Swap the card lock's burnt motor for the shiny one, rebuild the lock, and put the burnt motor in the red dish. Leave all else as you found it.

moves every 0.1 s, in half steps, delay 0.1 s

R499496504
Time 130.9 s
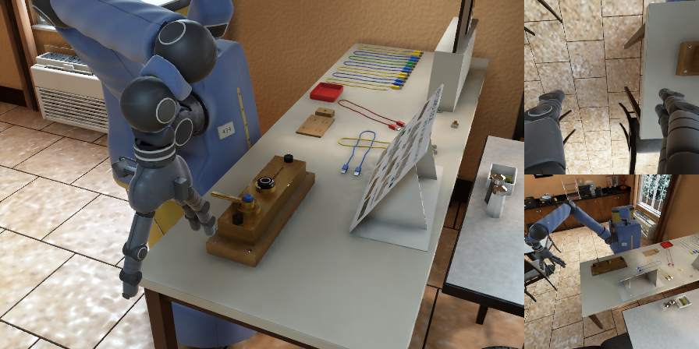C531 R458636418500600500553500585152t500408677i515590678m485590678e401555516

R499492504
R499484502e503492490
R499470502e501478490
R499456504e502466492
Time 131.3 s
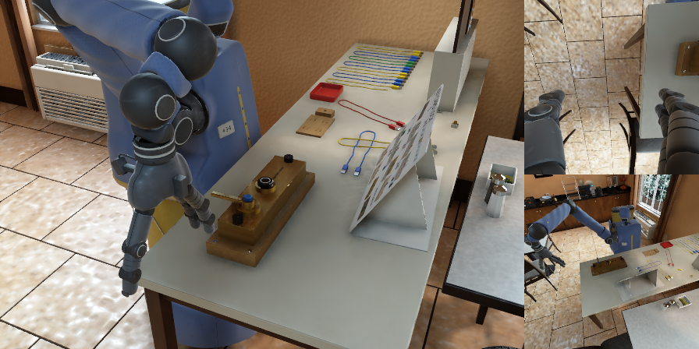C531 R458634418500600500553500585152t500408677i515590678m485590678e402554516

R499448504e508462494
R501442502e514458496
R501448502e510460495
R499454504e504462493
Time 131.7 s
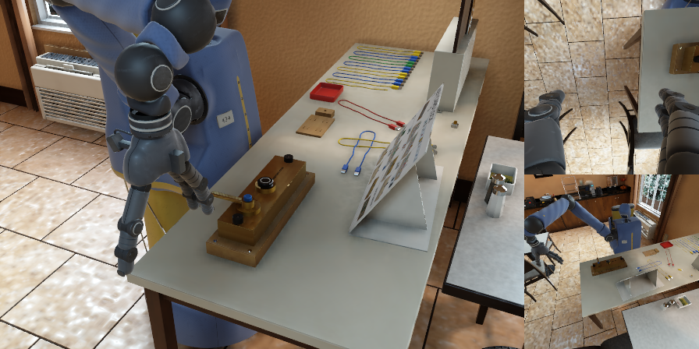C531 R458625418501600500553500585152t500408677i515590678m485590678e402544517

R499458504e500464492
R499456504e503462490
R501452504e505462491
R499454504e503462490
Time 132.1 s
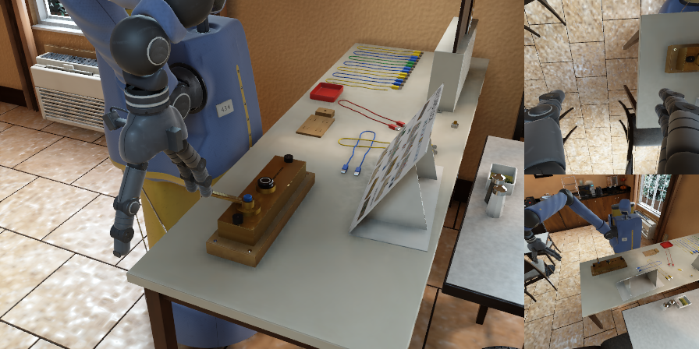C531 R457615418500600500553500585152t500408677i515590678m485590678e402535517

R499452504e504462493
R499454504e505464491
R501456502e505466491
R499460502e503466490
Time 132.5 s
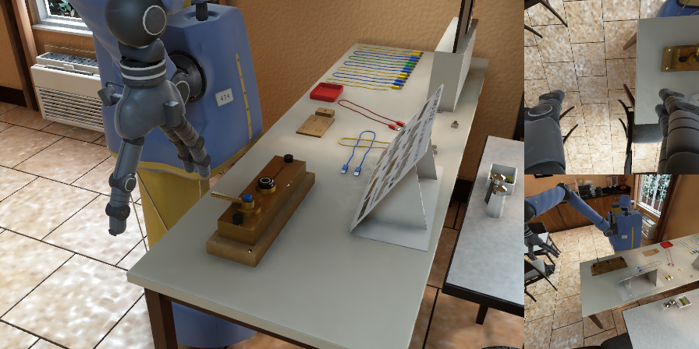C531 R458605418500600500553500585152t500408677i515590678m485590678e402526517

R499466504e497468489
R499476504e495478488
hold
hold
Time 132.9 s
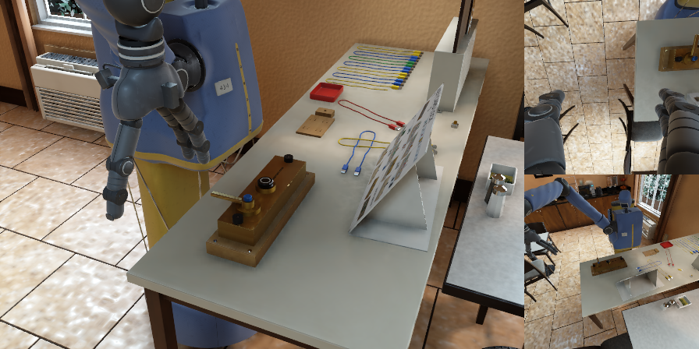C531 R458599418500600500553500585152t500408677i515590678m485590678e401518516

hold
hold
hold
hold
B497496498
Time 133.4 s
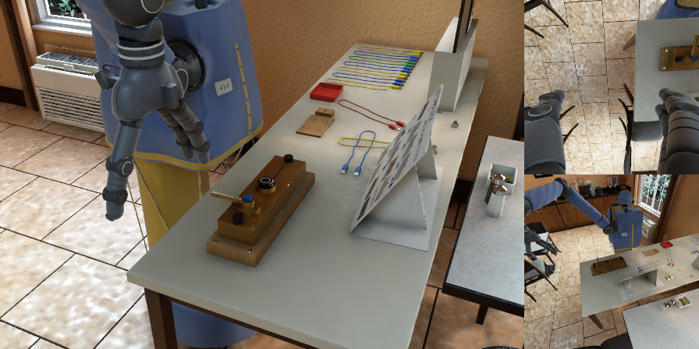C531 R458599418500600500553500585152t500408677i515590678m485590678e401518516

B493489495
B490482493
B486476490
B482470488
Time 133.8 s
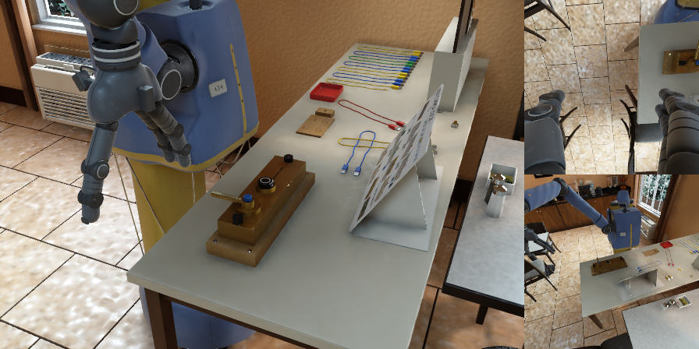C531 R448599414500600500554500584152t500408677i515590678m485590678e395518514

B479465486
B476461484
B474458482
B473456481
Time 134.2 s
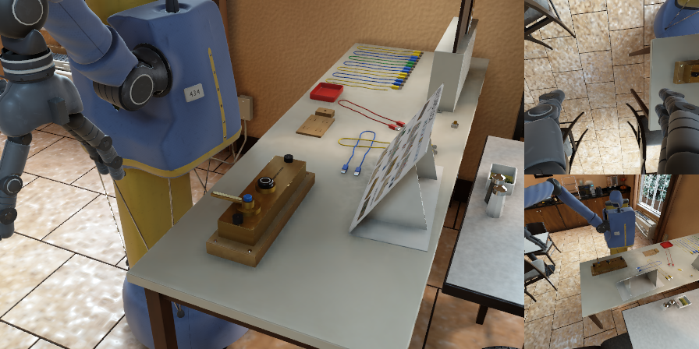C531 R420600406500600500558500581152t500408677i515590678m485590678e373518509

B473455481
B472453481
B472454481
B474457482
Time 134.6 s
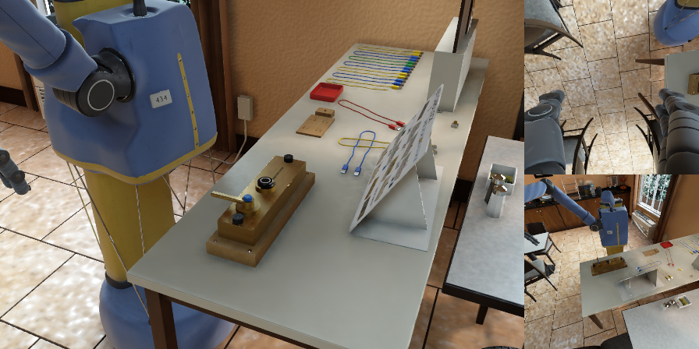C531 R386599398500600500563500578152t500408677i515590678m485590678e345518503

B476461484
R505494506 B478464485
B481469487
B485475489
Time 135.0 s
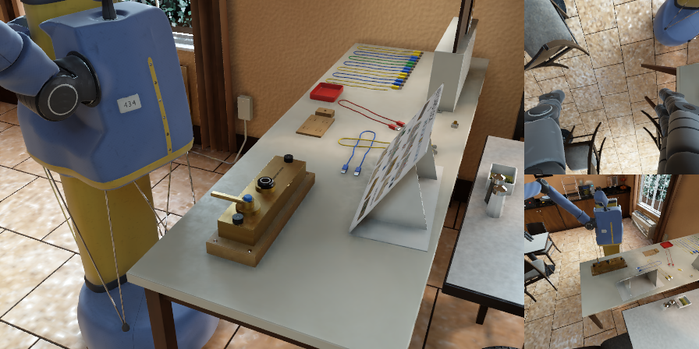C531 R356599392501600500566500575152t500408677i515590678m485590678e319518499

B489481492
B493487495
hold
hold
